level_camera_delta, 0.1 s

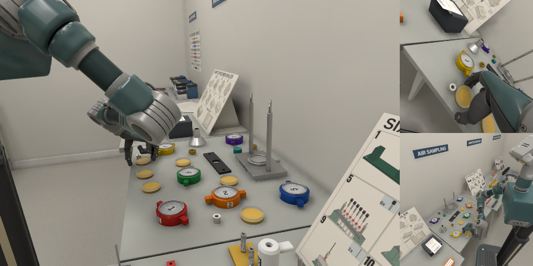R -232 374 872, 4 100 -6, 87 -1 50, 70, tips 15 4 124, 23 89 125, 6 88 125, -10 40 66, -21 39 60. Base. Camera 388, -2 31 95, 100 5 0

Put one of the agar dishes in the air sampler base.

R500494500499500500476t500513500i500487500m500489500r500500500l501500500 B500500500
